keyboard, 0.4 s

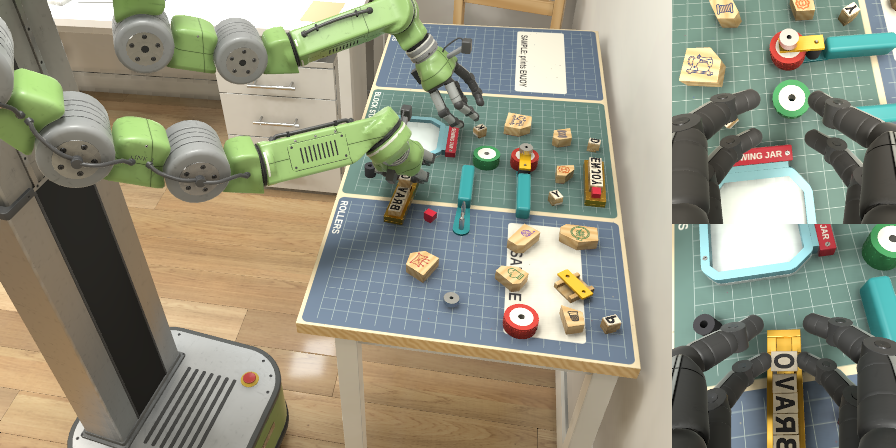R 91 854 1074, 22 76 61, 94 0 -33, 30, tips 18 -23 146, 18 23 146, -18 18 148, -18 -18 148. L 224 802 1185, 58 79 -20, -32 0 -95, 37, tips 18 26 147, 18 -27 147, -18 -27 147, -18 27 146. Base. Camera 916, -4 68 73, 100 6 0

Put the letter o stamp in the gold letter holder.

R> f9
